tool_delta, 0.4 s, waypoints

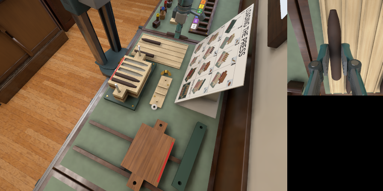R 171 496 635, -1 100 1, -40 0 -92, 18. Base. Camera 580, -4 89 45, 100 4 0

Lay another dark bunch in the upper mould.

R483542415500500500498 B500499500
